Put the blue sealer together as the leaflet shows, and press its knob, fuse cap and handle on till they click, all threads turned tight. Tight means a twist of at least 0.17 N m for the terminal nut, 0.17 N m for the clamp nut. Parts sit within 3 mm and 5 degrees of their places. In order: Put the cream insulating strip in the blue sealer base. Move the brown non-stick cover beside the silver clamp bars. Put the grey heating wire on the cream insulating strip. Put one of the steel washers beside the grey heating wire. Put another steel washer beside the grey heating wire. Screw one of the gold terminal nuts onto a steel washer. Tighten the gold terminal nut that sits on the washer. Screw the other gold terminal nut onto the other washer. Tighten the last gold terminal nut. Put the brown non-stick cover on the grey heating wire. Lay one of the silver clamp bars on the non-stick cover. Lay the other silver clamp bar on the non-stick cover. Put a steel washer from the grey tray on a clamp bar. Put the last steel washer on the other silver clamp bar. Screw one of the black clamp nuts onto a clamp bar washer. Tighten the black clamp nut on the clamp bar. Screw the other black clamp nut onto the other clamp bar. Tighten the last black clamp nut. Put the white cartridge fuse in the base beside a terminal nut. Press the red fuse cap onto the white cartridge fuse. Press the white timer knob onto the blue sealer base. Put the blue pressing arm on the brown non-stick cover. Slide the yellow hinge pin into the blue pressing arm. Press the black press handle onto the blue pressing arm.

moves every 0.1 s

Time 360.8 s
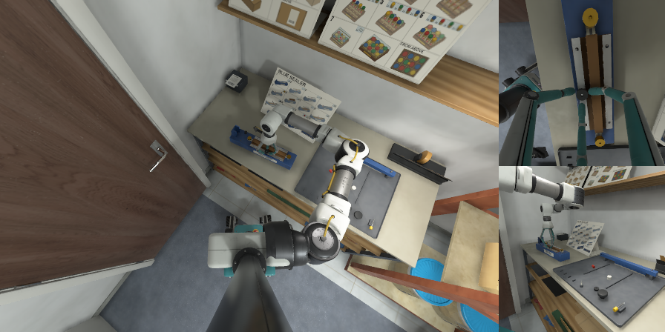C568 R525756374503600499586498551032t500478699i519512699m481511700e598670329

R499499499500430500500
R499499499500430500500
R499499498500430500500
R499499498500431500500i499500500
R499499499500437500500
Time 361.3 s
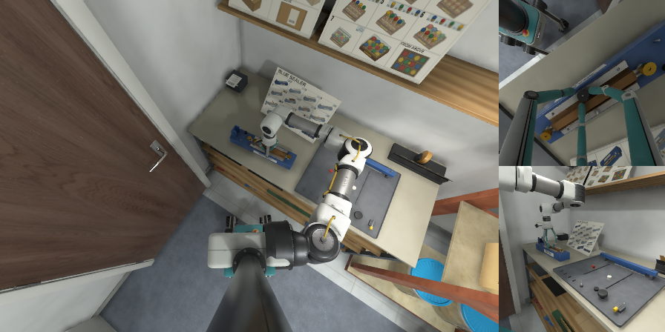C568 R525756374502600502499498600032t500478699i520511700m481511700e599667328

R500499499500447500500t500502500i497498500m503499500
R500499499500465500500t500505500i495497500m505498500
R499499499500481500500i495497500
R499499499t500505500i495498500m504498500
Rt500501499i496498498m502498499
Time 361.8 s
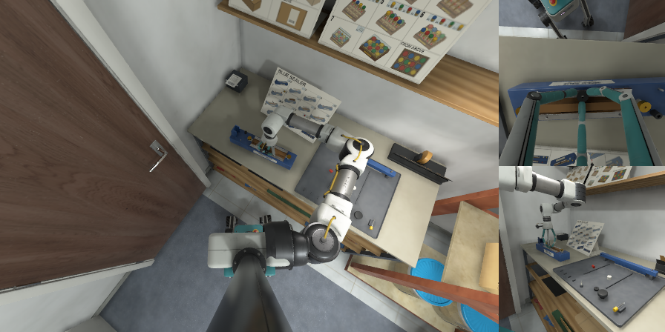C568 R525756374501600503451498587022t500483699i515509700m485509700e600666328

Rt500507497i489493495m510494496
Rt500512495i482489492m517490493
Rt500512496i481489492m518490493
hold
Ri481490493m516491494
hold
R499497499
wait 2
R499497499500516500500
R499497499500534500500
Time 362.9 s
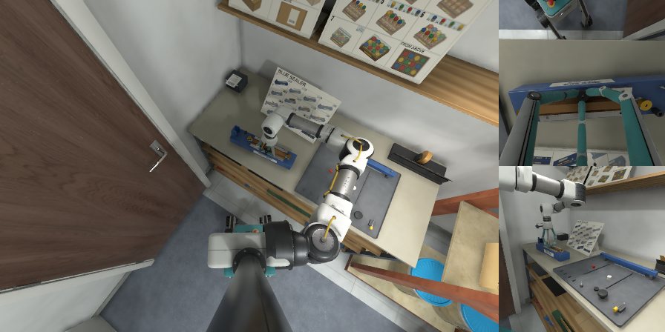C569 R525756374501600503459498591018t500485698i515508699m487508699e600666328

R499498499500552500500
R499498499500561500500
R499498499500567499500e496502502
R499498499500569499500i480492493
R499498499500570500500i478491492m517490493
